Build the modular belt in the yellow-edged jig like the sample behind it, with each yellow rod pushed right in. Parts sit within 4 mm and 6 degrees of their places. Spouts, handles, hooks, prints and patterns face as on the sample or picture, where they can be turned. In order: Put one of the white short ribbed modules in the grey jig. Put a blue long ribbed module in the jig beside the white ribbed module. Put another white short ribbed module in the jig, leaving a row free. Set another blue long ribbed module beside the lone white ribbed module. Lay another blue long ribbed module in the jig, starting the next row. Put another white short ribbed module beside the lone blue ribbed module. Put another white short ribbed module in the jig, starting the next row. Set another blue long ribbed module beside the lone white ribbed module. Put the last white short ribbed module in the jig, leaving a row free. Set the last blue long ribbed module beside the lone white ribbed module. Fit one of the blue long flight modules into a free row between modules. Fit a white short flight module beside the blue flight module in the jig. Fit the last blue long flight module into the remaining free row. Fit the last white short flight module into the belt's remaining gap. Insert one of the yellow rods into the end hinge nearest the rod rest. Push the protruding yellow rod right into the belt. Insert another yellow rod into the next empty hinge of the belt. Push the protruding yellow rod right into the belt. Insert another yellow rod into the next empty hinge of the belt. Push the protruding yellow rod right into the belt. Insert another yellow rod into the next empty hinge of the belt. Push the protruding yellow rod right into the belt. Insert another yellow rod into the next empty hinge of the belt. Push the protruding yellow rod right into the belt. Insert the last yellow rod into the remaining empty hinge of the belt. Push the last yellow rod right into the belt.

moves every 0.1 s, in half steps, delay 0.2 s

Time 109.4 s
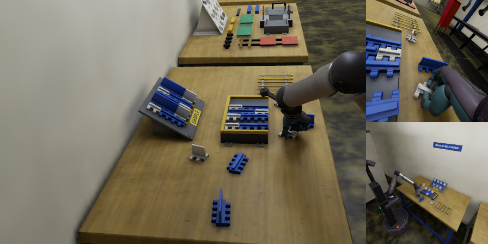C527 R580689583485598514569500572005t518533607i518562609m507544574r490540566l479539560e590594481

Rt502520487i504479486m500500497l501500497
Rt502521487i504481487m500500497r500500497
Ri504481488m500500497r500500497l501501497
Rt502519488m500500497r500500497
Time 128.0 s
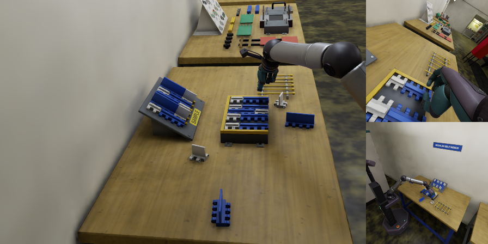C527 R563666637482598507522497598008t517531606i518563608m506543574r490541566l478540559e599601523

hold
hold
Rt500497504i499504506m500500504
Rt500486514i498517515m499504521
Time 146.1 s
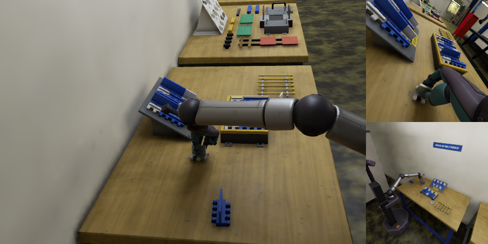C527 R499682556485599509552500585001t515538624i525554626m507555625r491540558l479540553e569619481

R551436482498494502500
R574436475496492501500r499501499l500501499
R597440470496490501500
R612450474496490501500
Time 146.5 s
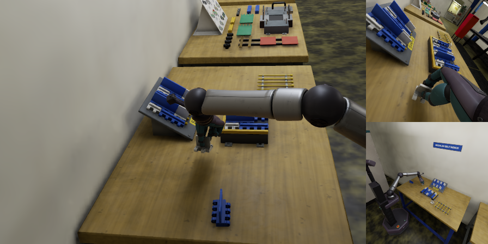C527 R506672554484598508550501587001t515538624i525554626m507555625r490541557l479541551e576608476

R621458481494488503500r500502500
R626468496494486503500
R628476510492484503500
R623486532492482503500
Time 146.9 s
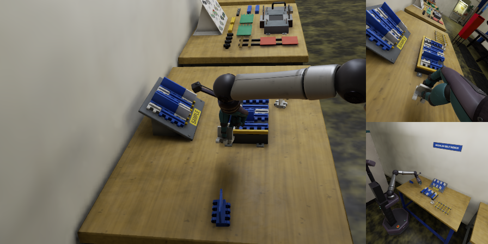C527 R526664550482598503543505590001t515538624i525554626m507555625r490543556l478541551e594591469

R614494555492482503500
R601500580492482501500
R584504598492484501500
R566506611494484501500
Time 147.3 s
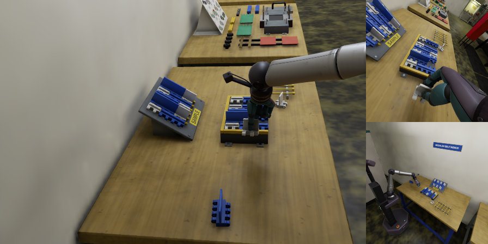C527 R546662558480598496533511594001t515538624i525554626m507555625r490543556l478541551e610581474

R553510620494486503500
R539512620494486503500
R527516618496488501500
R519518599496490501500
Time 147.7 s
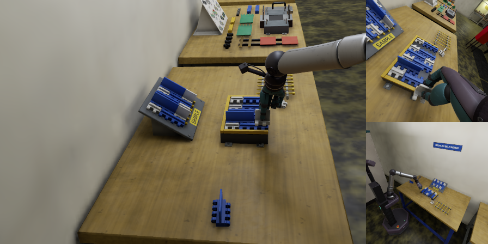C527 R556664578480597489524515596001t515538624i525554626m507555625r490543556l478541551e609581486

R513520572
R507516543500496502500
hold
hold
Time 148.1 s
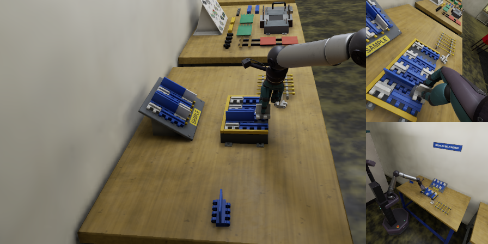C527 R558667592480597486520518596001t515538624i525554626m507555625r490543556l478541551e605585496

R502498500
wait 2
Rt503515495i497492497m499492496
hold
R501498496
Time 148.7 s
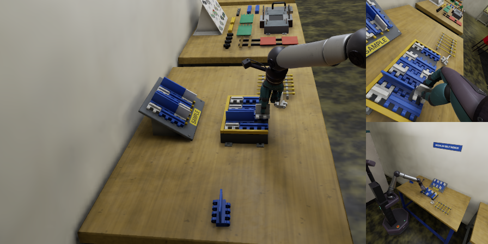C527 R558668593479597487519517597001t515538624i525554626m507555625r490543556l478541551e605585498

hold
hold
hold
R498502500500504500500
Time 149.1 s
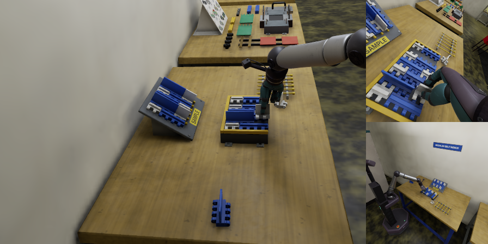C527 R558668593479597487519517597002t515538624i523554626m507555625r490543556l478541551e605585498

R494504499500508502500
R494508499500508502500
R498510500
R500510498
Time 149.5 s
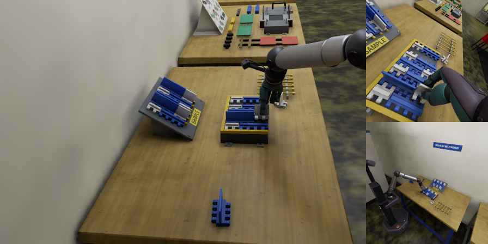C527 R557669593479597487522517596002t515538624i523554626m507555625r490543556l478541551e603586497

R502512498
hold
R504504501502500500500
R502504496512500498500
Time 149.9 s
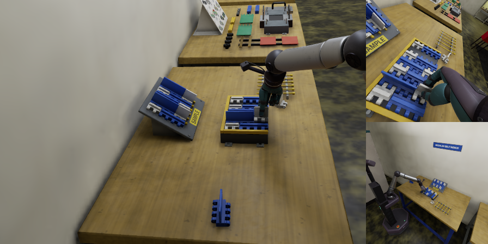C527 R557671593478597487523518596002t515538624i523554626m507555625r490543556l478541551e602587498

R501508490523500495500
R498514484531500494500
R496516485531500494500
R497512490523500497500
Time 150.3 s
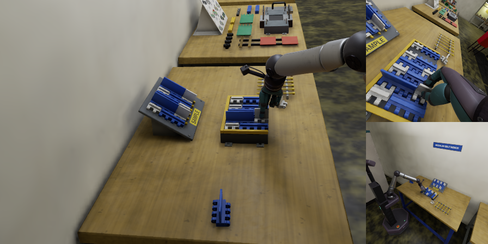C527 R557672593480598496523509597002t515538624i523554626m507555625r490543556l478541551e602587495

hold
hold
hold
Rt501512496i499494498m499495498
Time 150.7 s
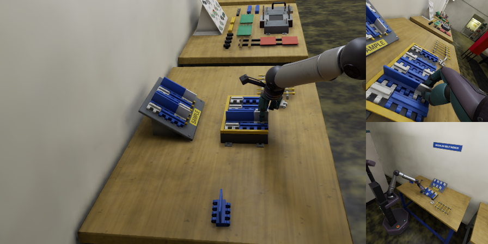C527 R557674591482598508523496597001t515538624i523554626m507555625r490543556l478541551e597588487

Rt500504499i500498499m500498499
R502498498t500499500i500501500m500501500
Rt500497500i500503500m500503500
Rt500495500i500505500m500505500
Rt500493500i500508500m500507500r500499502l500500503
Rt500496500i500506500m500505500r500498506l500499503
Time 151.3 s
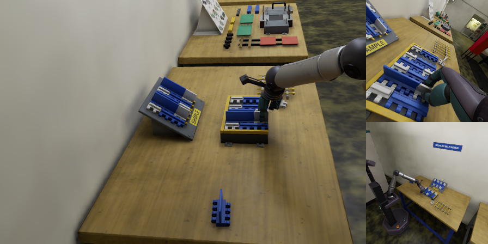C527 R557674591482598508523496597007t515535625i524557626m507558625r490543556l478541551e597588487

Ri500503500m500502500r500499505l501498506
Rr500499503l500499503
R502498500r500500502
R502494500r500500502l500500502
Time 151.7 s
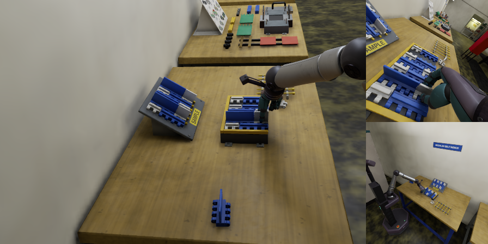C527 R557674591482598508523496597017t515531625i524563626m507562625r490541562l478540556e597588487

R502482500r500500502
R500468498r500500502
R496446487500494500500r500500502l500500502
R489430472500486500500
R477436445500474500500r500499501
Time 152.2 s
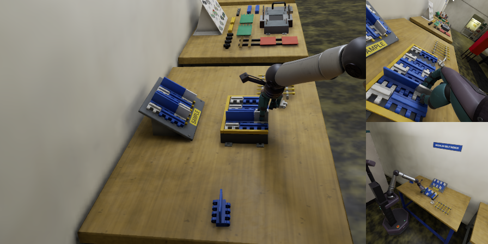C527 R556671591482598508523496597017t515531625i524563626m507562625r490541564l478540558e600586486

R468456421498466500500r500499501l501499501
R460478404498458498500
R458486402500456498500
R458492402500456500500
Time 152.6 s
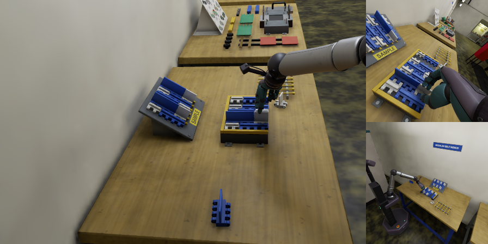C527 R552661581481598505507497600017t515531625i524563626m507562625r490540566l479539560e611580481

R458496402498456500500
R460498402498456500500
R458498402498456500500
R458498402498456500500
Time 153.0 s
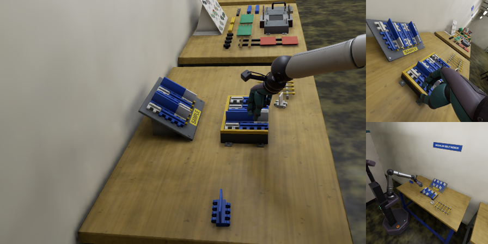C527 R544660563481598499480497598017t515531625i524563626m507562625r490540566l479539560e621576478

R458498402498456500500
R458498402498456500500
R458498402500456500500
R458498402500456500500
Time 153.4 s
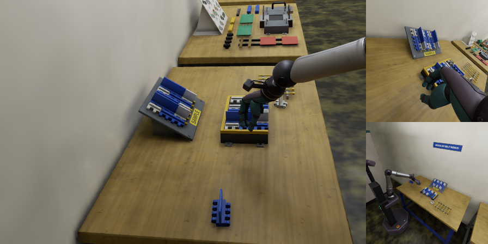C527 R537659546483598494455498589017t515531625i524563626m507562625r490540566l479539560e627575478

R458500402500456500500
R458500402498456500500
R458498402498456500500
R458498402498456500500
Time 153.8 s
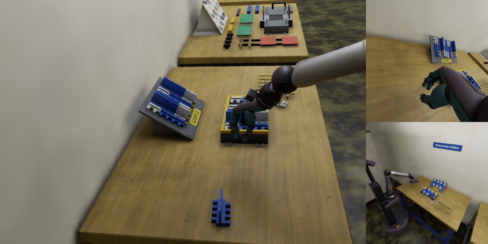C527 R529660528486598490432498574017t515531625i524563626m507562625r490540566l479539560e630574478

R458498402498456500500
R458502402500456500500
R458506402500456500500
R458516402500456500500
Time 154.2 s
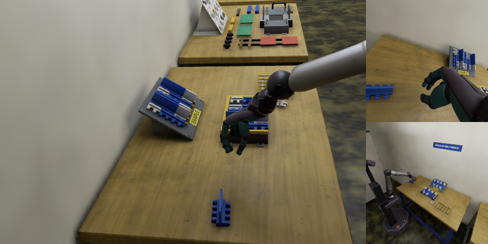C527 R522660512489598486417499556017t515531625i524563626m507562625r490540566l479539560e629574479

R456524402498456500500
R459540408498458498500
R464552419500462500500
R477554443500474500500
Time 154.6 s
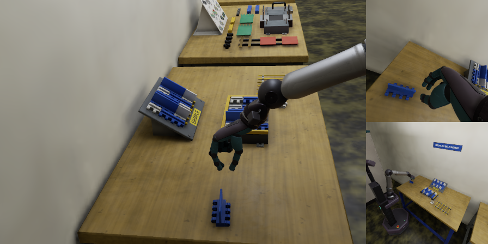C527 R514663492495598484404500528017t515531625i524563626m507562625r490540566l479539560e622576480

R488546466500486500500
R498528488
R500512498
hold
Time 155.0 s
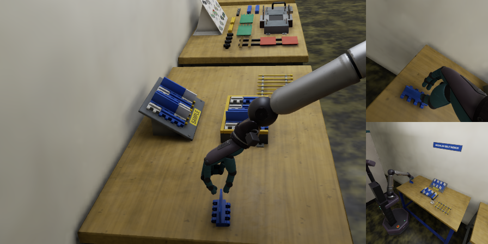C527 R510672482498599483401500513017t515531625i524563626m507562625r490540566l479539560e615578481

hold
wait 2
R502498502500498502500
hold
hold
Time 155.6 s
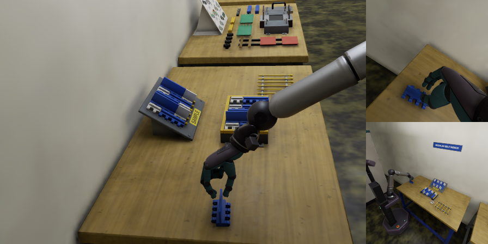C527 R509673482498599483401500513017t515531625i524563626m507562625r490540566l479539560e615579482

hold
R504518501
R504538501
R504552501
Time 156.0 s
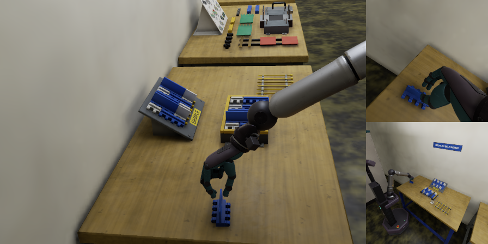C527 R509673482497599483401499512017t515531625i524563626m507562625r490540566l479539560e615579482

R502550502
R502540502
R502526500
R502514500
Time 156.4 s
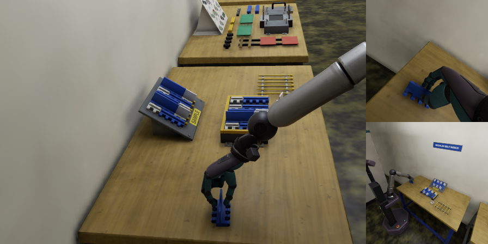C527 R509682483498599483401500512017t515531625i524563626m507562625r490540566l479539560e610580484

hold
hold
hold
Rt500506500i500494500m500495500
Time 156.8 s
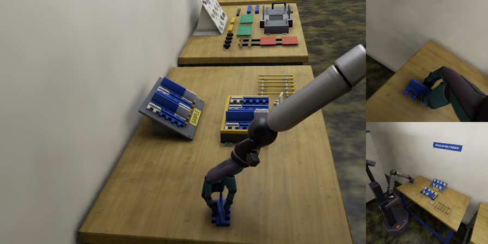C527 R510684482497599483401500512017t515531625i524563626m507562625r490540566l479539560e609581485

hold
Rt500506500i500493500m500495500
Rt500506499i500493499m500495500
Ri500493499m500495500
Rt500500499i499498499m500495500
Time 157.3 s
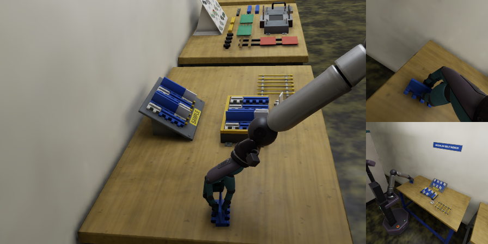C527 R509684482497599483401500512004t515537625i524556626m507556625r490540566l479539560e609581485

Rt500505498i499497499m499499499
Rt501512496i498496498m499497497r500500498l500501498
Rt502518495i498494498m499496497r500500497l501500497
Rt502516495i498493498m500494497
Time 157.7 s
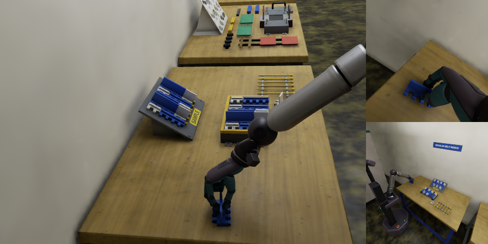C527 R509684482497599483401500512003t515536624i524554626m506554626r490540566l479539560e609581485

Ri499493497r500500497l501500497
Ri499492497r500500497
Rl500500497
Rr500500497l500500498
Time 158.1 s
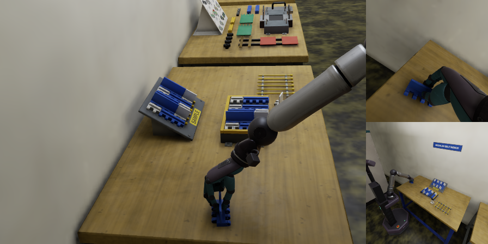C527 R509684482497599483401500512002t515539624i524554626m507555625r490540562l479539556e609581485

R502496500
R502488500r500501497l500501498
R502476502
R503458504
R505440511500502500500r499501498l500501499
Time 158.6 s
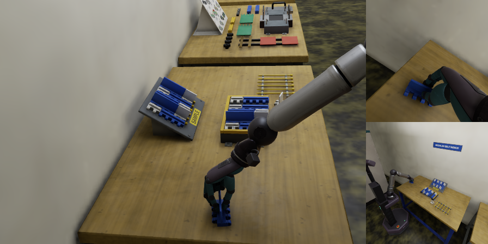C527 R509683482498599483401500512002t515539624i524554626m507555625r491540558l479540553e610581484

R509422523500508500500
R513410542500514502500
R520406567500520502500m499493496r500502499l500501499
R525412588499526504500
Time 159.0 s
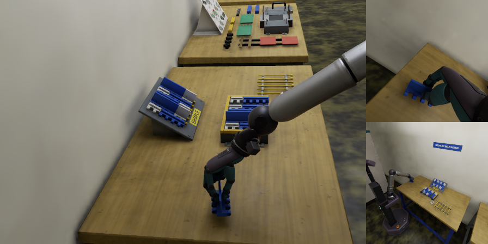C527 R510673485497599483401499515002t515539624i524554626m507555625r490541556l479541552e617578482

R529428607501532504500
R532444615501536506500
R534464623501538504500
R536478628501540504500
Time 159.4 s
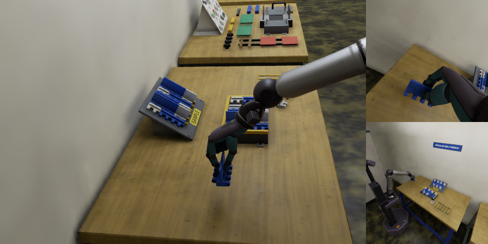C527 R514658500492598485405497531002t515539624i524554626m507555625r490543556l478542551e625575482

R536490630503542504500
R536494630505542505500
R536498628505540505500
R534498627505540505500
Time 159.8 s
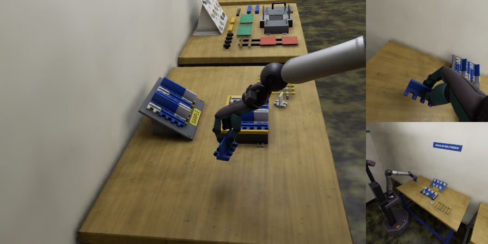C527 R519655523486598488416494553002t515539624i524554626m507555625r490543556l478542551e627575482

R534500627505540505500
R534498629505542505500
R536498630505542505500
R536500628505542505500
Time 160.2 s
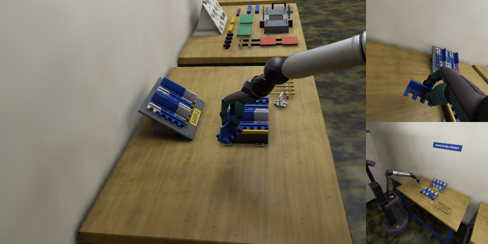C527 R525654546481598495431490572002t515539624i524554626m507555625r490543556l478542551e623576483

R536498628505540505500
R534498627506540503500
R534498627506540503500
R532500627506542503500
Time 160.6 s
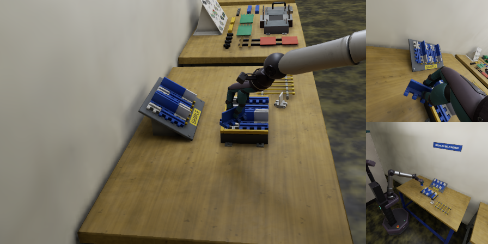C527 R530654569478597503452486587001t515539624i524554626m507555625r490543556l478542551e615579486

R534500627508542503500
R534500627508542501500
R534502627508540501500
R532506627506540501500e419564546
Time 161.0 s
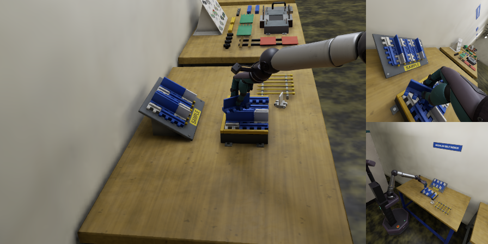C527 R536655592479597512475483595001t515539624i524554626m507555625r490543556l478542551e603585491

R532516625506540501500e420574554
R531526621506540501500e426582561
R530540613506538499500e437586566
R527550600506534499500
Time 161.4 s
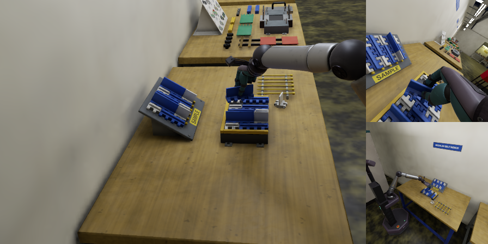C527 R541656615482596520499479598001t515539624i524554626m507555625r490543556l478542551e589597501

R519554571506524499500
R511548542504514501500
R506528517
hold
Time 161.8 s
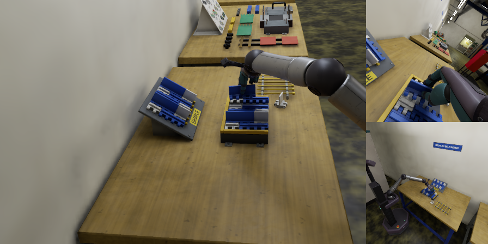C527 R545665632488596526517476596001t515539624i524554626m507555625r490543556l478542551e582610510

hold
hold
hold
hold
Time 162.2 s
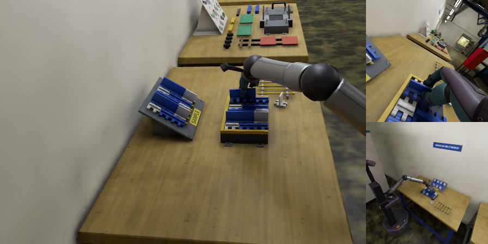C527 R546668633488596527519476595001t515539624i524554626m507555625r490543556l478542551e581611511

R501498496
hold
R501498496t503514495m499493497
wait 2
R503500494499506506500
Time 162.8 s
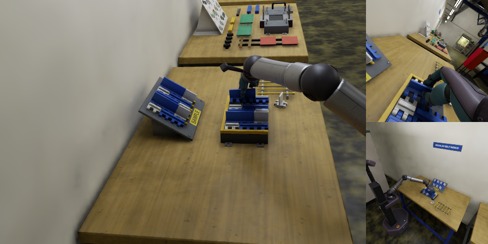C527 R546668633488596527519476595002t515539624i524554626m507555625r490543556l478542551e581611510

R503504492499510510500
R503512492499510510500
R502518496
R501514492
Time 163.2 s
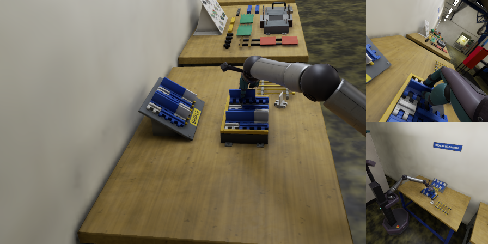C527 R546669632485595527523477595002t515539624i524554626m507555625r490543556l478542551e580611510

R499506490
R499500490498500502500
R501500496492500501500
R504502502486500502500
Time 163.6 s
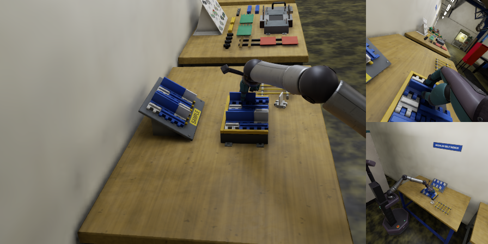C527 R545671631484595527525478594002t515539624i524554626m507555625r490543556l478542551e580611509

R503504508481500504500
R503510510475500505500
R502514512473500507500
R503510508479500505500
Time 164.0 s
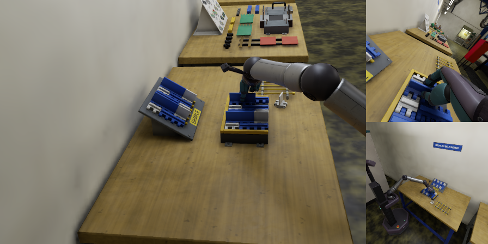C527 R545672631483597518525486596002t515539624i524554626m507555625r490543556l478542551e583611514

hold
R502498498496500501500
hold
hold
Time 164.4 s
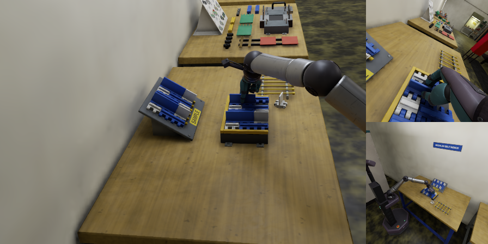C527 R545674632480598507525498597002t515539624i524554626m507555625r490543556l478542551e586612520

Rt502511497i498494498m499495498
Rt501504499i499498499m500498499
Rt500499500i500501500m500501500
Rt500497500i500503500m500503500
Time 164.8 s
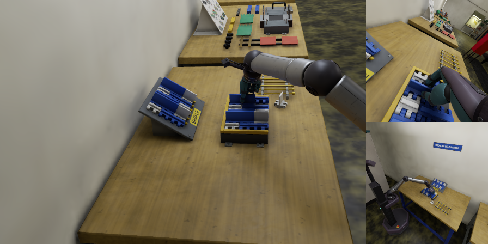C527 R545674632480598507526498597002t515538625i524555626m506555625r490543556l478542551e586612520

Rt500495500i500505500m500505500
Rt500493500i500508500m500507500r500498504l500498504
Rt500496500i500505500m500504500r500499504l500499503
Rr500498507l501498506
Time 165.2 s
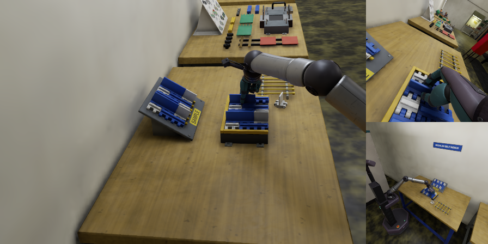C527 R545674632480598507526498597012t515533625i524560626m507560625r490543556l478541551e586612520

Rr500500504l500500503
R502496498r500500504l500500503
R502492498r500500502l500500502
R502480498r500500502
